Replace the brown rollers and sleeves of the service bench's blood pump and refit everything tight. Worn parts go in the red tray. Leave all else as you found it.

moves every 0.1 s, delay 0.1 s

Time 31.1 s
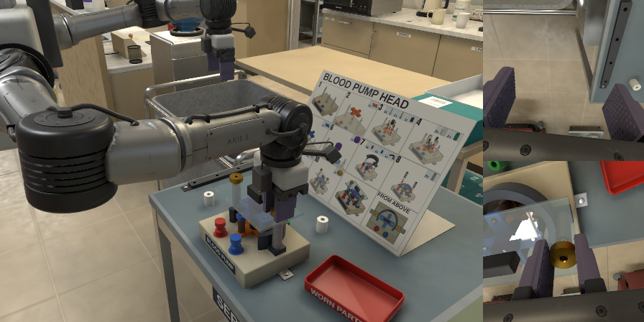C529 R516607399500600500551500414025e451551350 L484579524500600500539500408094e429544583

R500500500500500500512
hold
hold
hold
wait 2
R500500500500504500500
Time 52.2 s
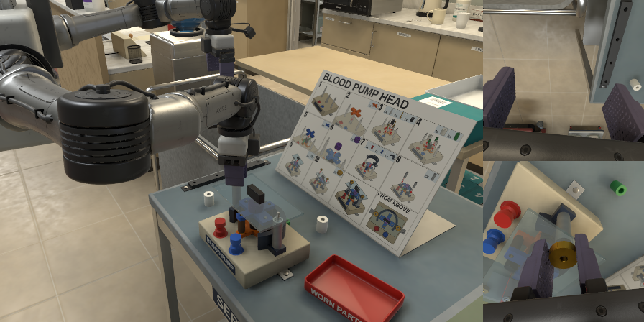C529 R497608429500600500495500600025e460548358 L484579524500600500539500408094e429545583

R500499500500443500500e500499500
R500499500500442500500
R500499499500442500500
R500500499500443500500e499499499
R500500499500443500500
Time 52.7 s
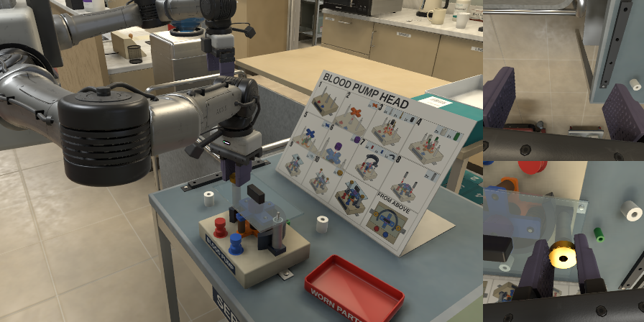C529 R497608430500600500411500545025e460548357 L484579524500600500539500408094e429545583

R500500499500443500500
R501500499500443500500
R501500499500443500500e499498499
R501500499500442500500
R501500499500443500500
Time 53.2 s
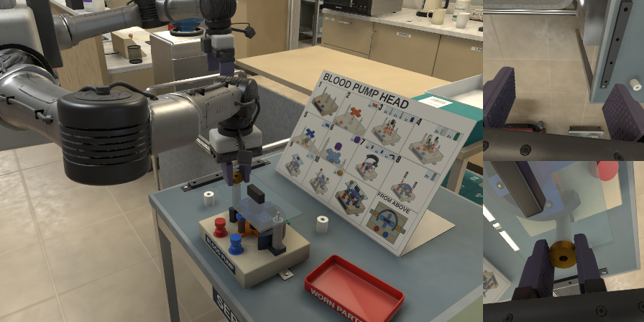C529 R497608430500600500422500437025e460548358 L484579524500600500539500408094e429545583

R501500499500443500500
R501500499500443500500e500499500
R501500499500443500500
R501500499500443500500
R501500499500443500500e499499499
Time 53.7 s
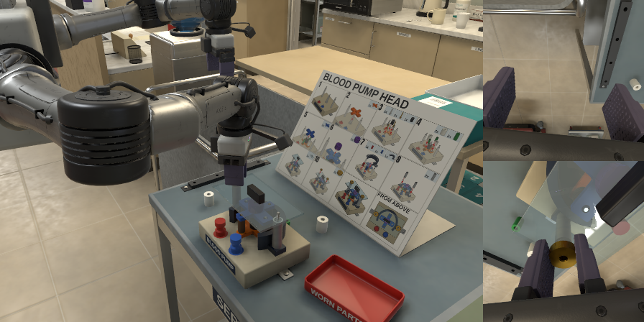C529 R496608429500600500515500401025e460548357 L484579524500600500539500408094e429545583

R501500500500443500500
R501500500500443500500
R501500500500446500500
R501500500500466500500
R501500500500487500500
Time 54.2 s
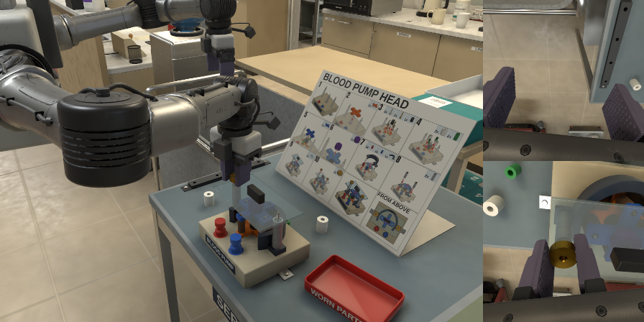C529 R497608429500600500583500444025e460549357 L484579524500600500539500408094e429545583

hold
hold
R501500500500500500512
hold
hold
R500500500500501500500
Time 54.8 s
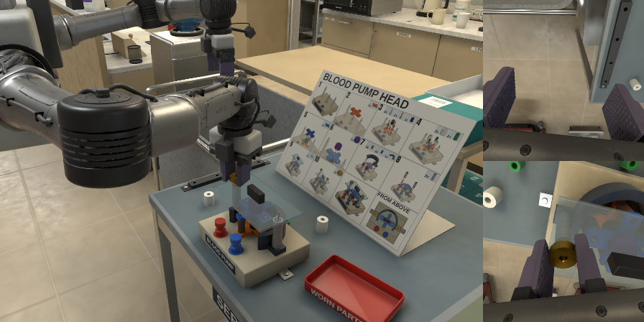C529 R497608429500600500583500445035e460549357 L484579524500600500539500408094e429545583

R500500500500505500500
R500500500500524500500e500496500
R500500500500544500500
R500500500500554500500
R500501500500557500500
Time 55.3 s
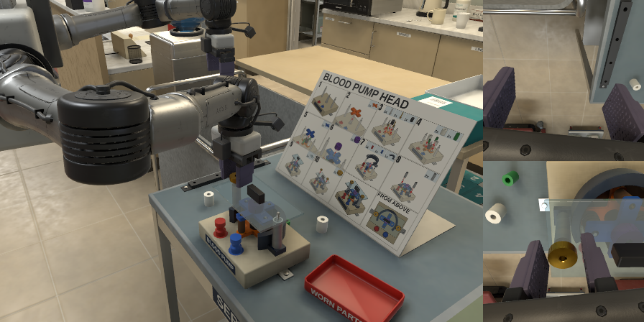C529 R497608429500600500552500415037e460548358 L485579524500600500539500408094e429545583

R500500500500557500500e500499500
R500500500500557500500
R500500500500557500500
R500500500500558500500e500500500
R500500500500557500500
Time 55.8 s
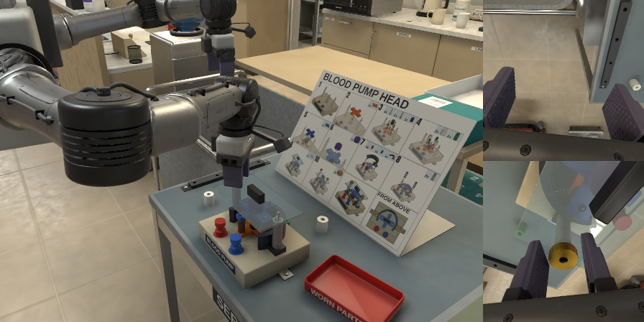C529 R497608429500600500444500417037e460548357 L484579524500600500539500408094e429545583

R500500500500557500500
R500500500500557500500e499498499
R500500500500557500500
R500499500500557500500
R500500500500557500500
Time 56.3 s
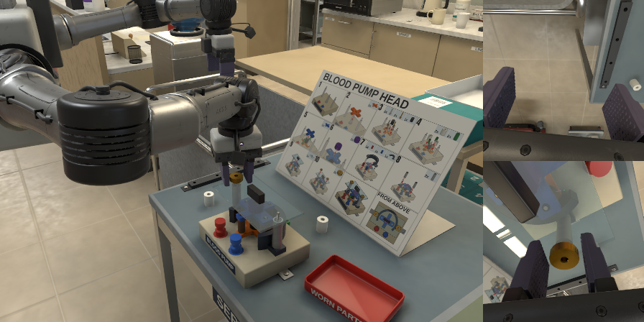C529 R497608429500600500400500497037e460548357 L484579524500600500539500408094e429545583

R500500500500557500500e500498500
R500500500500557500500
R500500500500557500500
R500501500500557500500e500499500
R500500500500557500500
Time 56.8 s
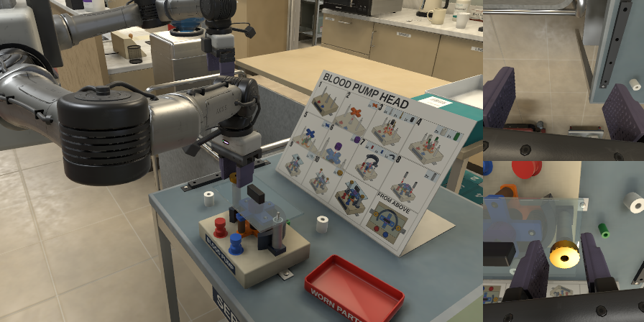C529 R497608429500600500456500590037e460548357 L484579524500600500539500408094e429545583

R500499500500557500500
R500500500500558500500
R500500500500557500500e500498500
R500500500500557500500
R500500500500557500500
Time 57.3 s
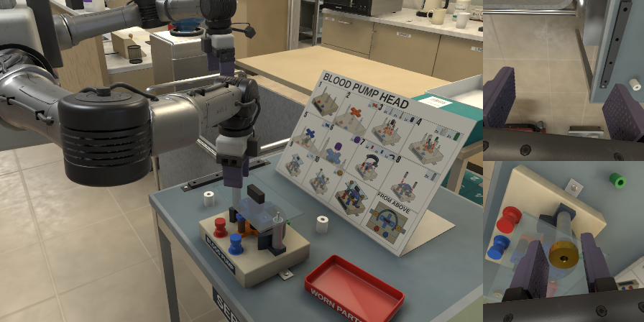C529 R497608429500600500555500583037e460548358 L484579524500600500539500408094e429545583

R500500500500558500500e500499500
R500500500500557500463
R500500500500557499500
R500500500500553499500
R500500500500534500500
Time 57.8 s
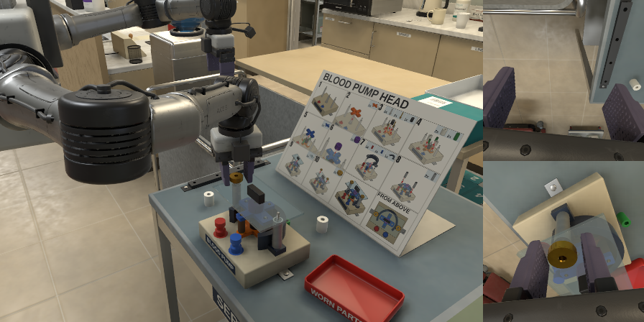C529 R497608429500600500600500505037e460548358 L485579524500600500539500408094e429545583

R500500500501509500500e500498501
R500499500500479500500
R501499500500456500500
R501499500500445500500
R501499500500442500500e500498500
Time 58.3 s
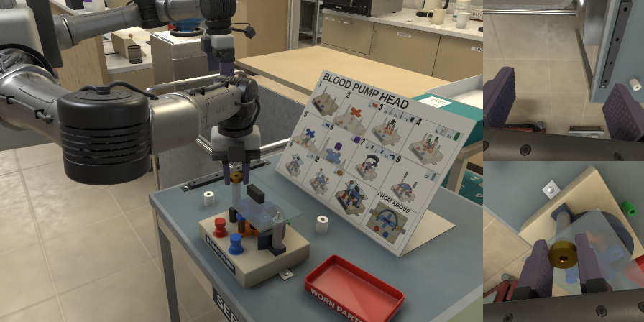C529 R497608429500600500593500536027e460548357 L484579524500600500539500408094e429545583

R500499500500443500500
R500499500500443500500
R500499500500443500500e500500500
R500499500500443500500
R500499500500443500500
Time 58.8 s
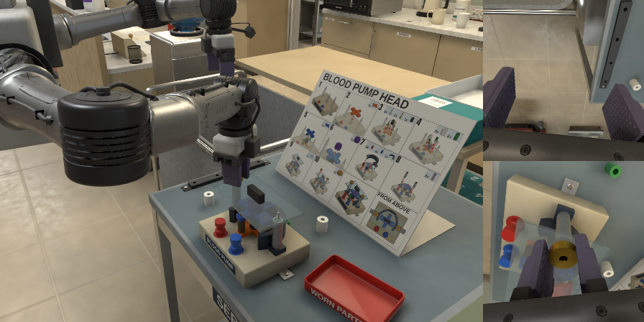C529 R497608429500600500525500597027e460548358 L484579524500600500539500408094e429544583

R500499500500443500500e499498499
R500499500500442500500
R500499500500442500500
R500499499500443500500
R500499499500443500500e499498499
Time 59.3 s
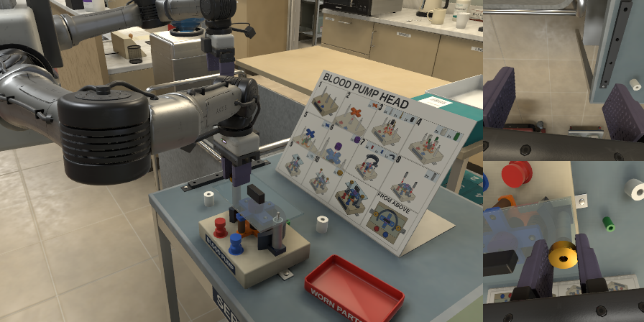C529 R497608430500600500429500570027e460548357 L484579524500600500539500408094e429545583

R500499499500443500500
R500499499500443500500
R501499499500443500500
R501499499500443500500e499499499
R501499499500443500500
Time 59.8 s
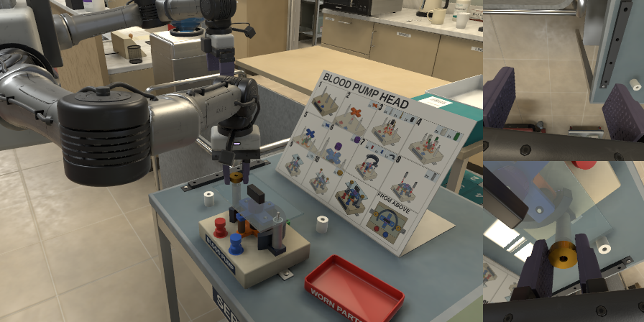C529 R497608430500600500407500464027e460548357 L484579524500600500539500408094e429545583

R501499499500443500500
R501499499500443500500e500499500
R501499499500443500500
R501500499500442500500
R501500499500443499500e500498501
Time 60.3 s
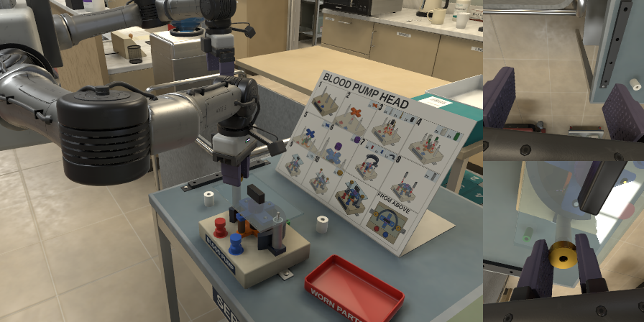C529 R496608429500600500474500404027e460548357 L484579524500600500539500408094e429545583

R501500499500443499500
R501500500500443500500
R501500500500442500500
R501500500500446499500
R501500500500466500500
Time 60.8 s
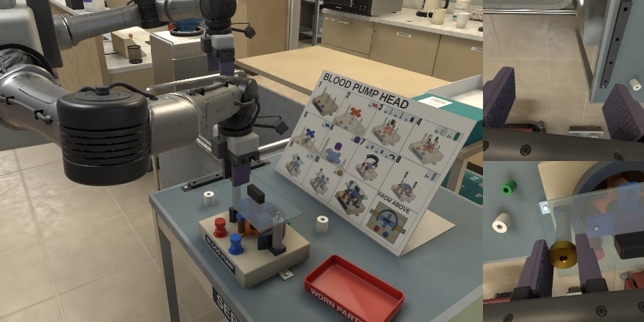C529 R497608429500600500570500429027e460548357 L484579524500600500539500408094e429545583

R501500500500487500500
hold
hold
R501500500500501500510
hold
hold
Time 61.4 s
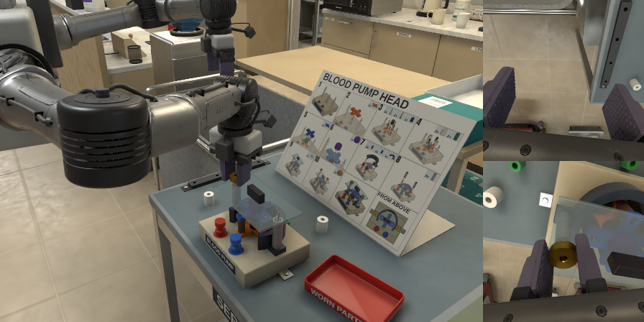C529 R497608429500600500583500444028e460549357 L484579524500600500539500408094e429545583

hold
R500500500500504500500
R500500500500523500500e500498500
R500500500500544500500
R500500500500555500500
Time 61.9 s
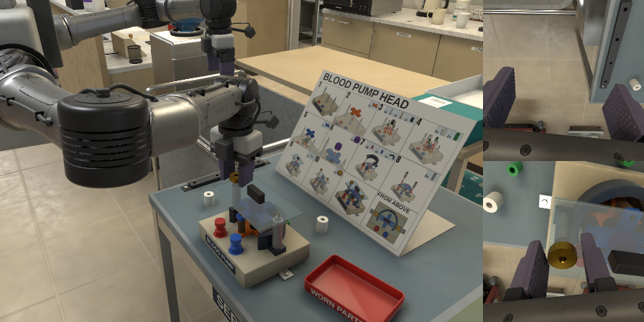C529 R497608429500600500568500427037e460548357 L484579524500600500539500408094e429545583

R500500500500557500500e499498499
R499500500500557500500
R500499500500557500500
R500500500500557500500
R500500500500557500500e500498500
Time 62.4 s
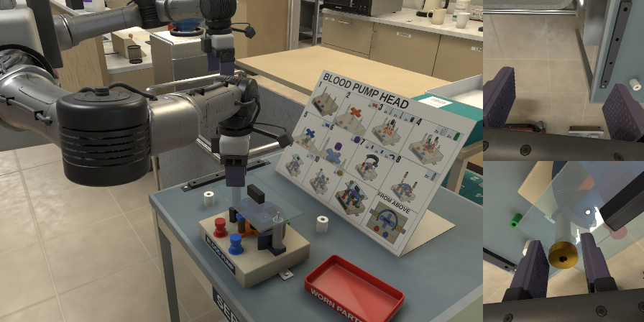C529 R497607429500600500472500404037e460548357 L484579524500600500539500408094e429545583

R500500500500557500500
R500500500500557500500
R500501500500557500500e500499500
R500500500500557500500
R500499500500557500500
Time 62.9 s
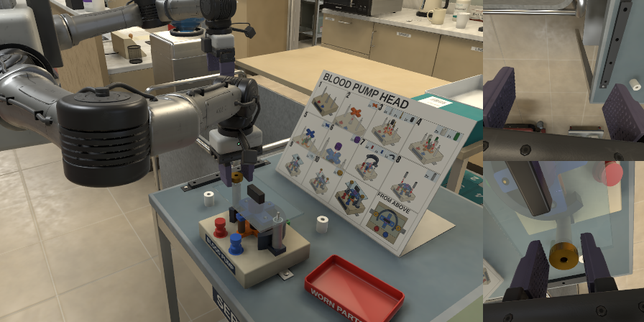C529 R497608429500600500401500486037e460548357 L484579524500600500539500408094e429545583

R500500500500558500500
R500500500500557500500e500498500
R500500500500557500500
R500500500500557500500
R500500500501557500500e499499499
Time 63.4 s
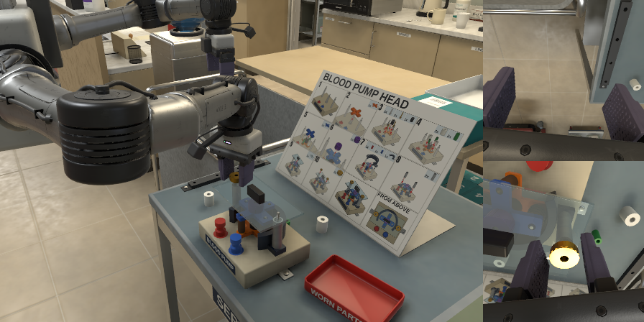C529 R497607429500600500439501579037e460548358 L484579524500600500539500408094e429545583

R500500500501557500500
R500500500500557500500
R500500500500557500500
R500500500500557500500e500498500
R500500500500557500500
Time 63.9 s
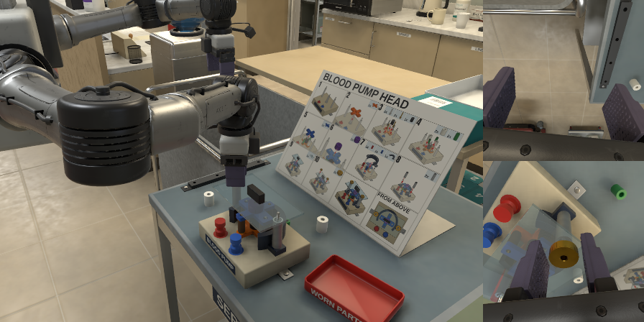C529 R497608429500600500527500596037e460548357 L484579524500600500539500408094e429545583

R500500500500557500500
R500500500500557500500
R500500500501557500463e500497501
R500500500501557500500
R500500500500553500500
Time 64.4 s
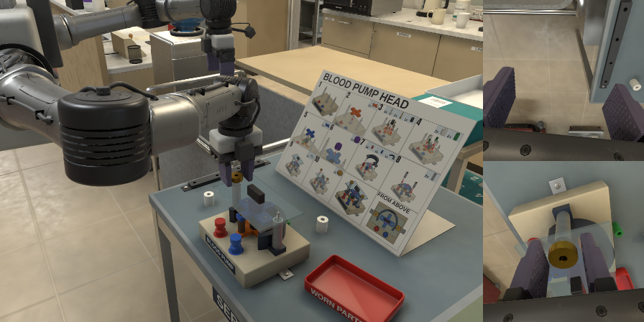C529 R497608429500600500597500525036e460547358 L484579524500600500539500408094e429545583

R500500500500535500500
R501500501500509500500
R501500500500479500500
R501499500500455500500
R501499501500444500500e500497500
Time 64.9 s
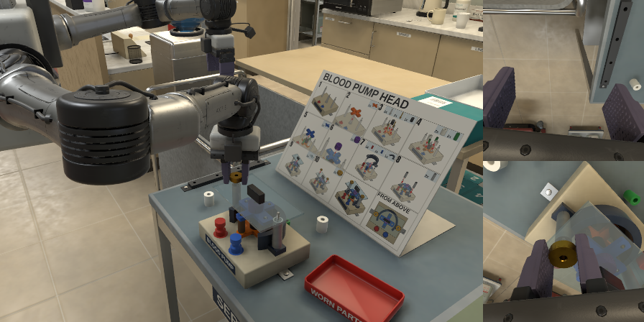C529 R497608429500600500599500516027e460548357 L484579524500600500539500408094e429545583

R501499501500442500500
R500499501500443500500
R500499500500443500500
R500499500500443500500e500499500
R500499500500443500500
